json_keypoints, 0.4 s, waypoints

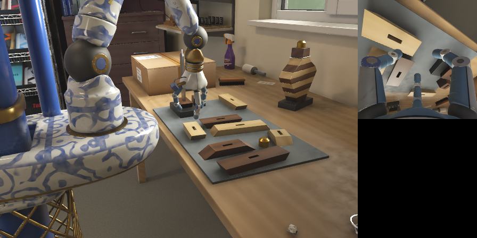R 390 156 79, 1 19 -98, 7 98 19, 72, tips 0 -44 146, 38 22 147, -38 22 147. Base. Camera 28 -791 431, 29 89 -36, 94 -33 -4
{"arm": {"points": [389.7, 132.3, 196.2, 386.9, 110.6, 69.6, 393.8, 200.8, 87.5], "thumb": [0.0, -44.1, 146.4], "index": [38.0, 22.2, 146.7], "middle": [-38.2, 22.3, 146.5]}, "base": [0.0, 0.0, 0.000]}

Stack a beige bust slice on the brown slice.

{"arm": {"points": [365.5, 34.3, 187.3, 362.0, 6.0, 61.9, 371.7, 96.9, 75.2], "thumb": [0.0, -44.0, 147.1], "index": [38.3, 22.7, 146.6], "middle": [-38.3, 22.1, 146.6]}, "base": [0.0, -0.2, 0.000]}
